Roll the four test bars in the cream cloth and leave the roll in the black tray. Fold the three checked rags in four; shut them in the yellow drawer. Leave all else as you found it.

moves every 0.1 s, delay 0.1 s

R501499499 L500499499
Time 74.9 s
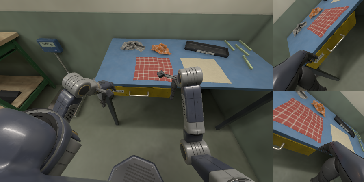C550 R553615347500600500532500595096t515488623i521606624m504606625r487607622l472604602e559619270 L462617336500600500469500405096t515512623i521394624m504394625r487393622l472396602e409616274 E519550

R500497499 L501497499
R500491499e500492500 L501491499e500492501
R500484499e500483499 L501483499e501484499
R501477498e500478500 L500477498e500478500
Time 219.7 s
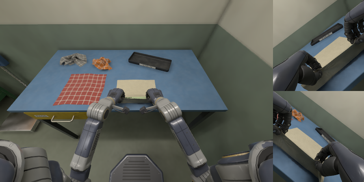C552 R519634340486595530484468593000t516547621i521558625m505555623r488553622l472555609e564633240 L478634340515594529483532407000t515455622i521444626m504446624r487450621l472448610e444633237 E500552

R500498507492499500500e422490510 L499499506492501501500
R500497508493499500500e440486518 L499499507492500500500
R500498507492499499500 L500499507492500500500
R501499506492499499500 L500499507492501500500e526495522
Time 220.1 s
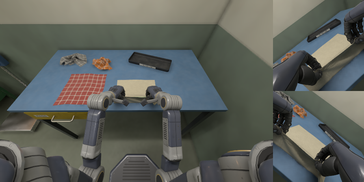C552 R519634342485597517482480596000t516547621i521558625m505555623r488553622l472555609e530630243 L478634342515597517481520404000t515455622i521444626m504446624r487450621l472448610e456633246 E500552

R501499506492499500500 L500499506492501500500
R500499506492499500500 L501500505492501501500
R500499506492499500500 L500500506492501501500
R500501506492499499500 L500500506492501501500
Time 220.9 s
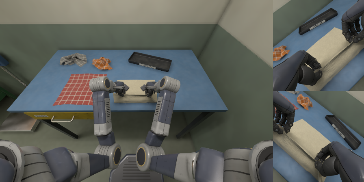C552 R519635347486599492479505598000t516547621i521558625m505555623r488553622l472555609e514620262 L478635347514599491478494403000t515455622i521444626m504446624r487450621l472448610e471627264 E500552

R500504504492499499500 L500504504492502501500
R501503504494499499500 L500503503494501501500
hold
hold
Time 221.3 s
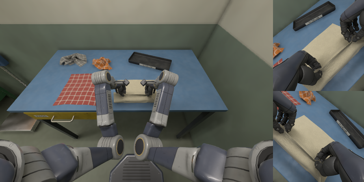C552 R519637349488597480477516596000t516547621i521558625m505555624r488553622l472555609e512616269 L478637349513597479476483404000t515455622i521444626m504446624r487450621l472448610e474623271 E500552

R500499498
hold
hold
hold
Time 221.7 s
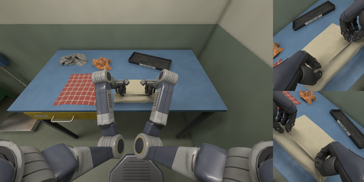C552 R519637349488597480476517596000t516547621i521558625m505555624r488553622l472555609e512616269 L478637349513597479476483404000t515455622i521444626m504446624r487450621l472448610e474623271 E500552

hold
R500502501499500500500 L500501502499500500500
R500504503498500500500 L500504504498500501500
R500504504498500500500 L500505504498500501500
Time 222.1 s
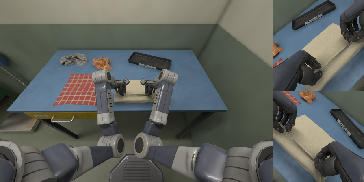C552 R519638350488597479476518596000t516547621i521558625m505555624r488553622l472555609e512616270 L478638350513597478476482405000t515455622i521444626m504446624r487450621l472448610e474623272 E500552

R501504504498500500500 L500504503498501500500
R501504503498500499500 L500504502498501500500
R500504502498499499500 L500504502498500501500
R500504501498499500500 L499503501498500501500
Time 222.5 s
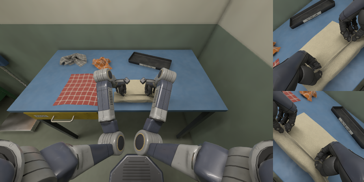C552 R519640351489596475476521595000t516547621i521558625m505555624r488553622l472555609e512614272 L478640351512596475475478406000t515455622i521444626m504446624r487450621l472448610e474622273 E500552

R500504501498500500500 L500503501
hold
hold
hold
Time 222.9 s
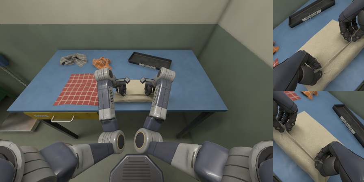C552 R519641352489596473476524594000t516547621i521558625m505555624r488553622l472555609e512614274 L478641352511596473475477406000t515454622i521444626m504446625r487450621l472448610e474621275 E500552

hold
hold
hold
hold
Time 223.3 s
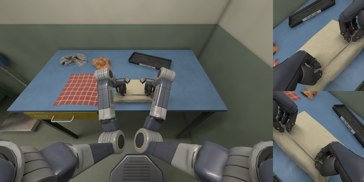C552 R519641352489596473476523594000t516547621i521558625m505555624r488553622l472555609e512614274 L478641352511596473475477406000t515454622i521444626m504446625r487450621l472448610e474621275 E500552

hold
hold
hold
hold
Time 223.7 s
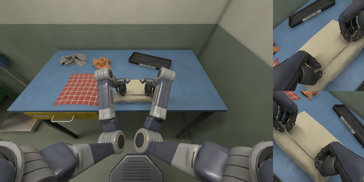C552 R519641352489596473476523594000t516547621i521558625m505555624r488553622l472555609e512614274 L478641352511596473475477406000t515454622i521444626m504446625r487450621l472448610e474621275 E500552

hold
hold
hold
hold
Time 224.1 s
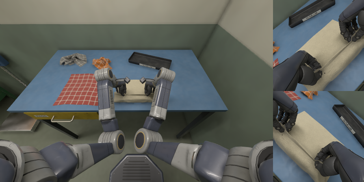C552 R519641352489596473476523594000t516547621i521558625m505555624r488553622l472555609e512614274 L478641352511596473475477406000t515454622i521444626m504446625r487450621l472448610e474621275 E500552

hold
hold
R500500500t501509497i499490497m500498500 L500501500i499512495m500504498
R499499501501500500500t501507497i499491497m500499500 L501501501t502493497i500508497m500501499r500498500l500497500
